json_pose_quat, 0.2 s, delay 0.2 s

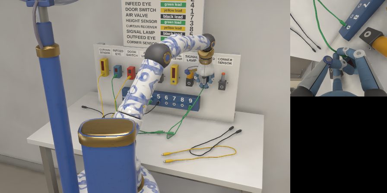R 554 -373 221, 29 -6 -95, 93 -22 30, 14, tips 0 29 102, 8 -1 141, -7 -4 141. Base. Camera -795 -107 781, 91 2 -41, 1 -100 -2
{"arm": {"position": [0.554, -0.373, 0.221], "rotation": [0.116, 0.775, 0.614, 0.097], "gripper": 0.014, "thumb": [0.000, 0.029, 0.102], "index": [0.008, -0.001, 0.141], "middle": [-0.007, -0.004, 0.141]}, "base": [0.000, 0.000, 0.000]}

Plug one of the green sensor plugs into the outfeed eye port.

{"arm": {"position": [0.551, -0.372, 0.222], "rotation": [0.117, 0.775, 0.614, 0.097], "gripper": 0.012, "index": [0.015, 0.005, 0.141], "middle": [-0.015, 0.002, 0.141]}}
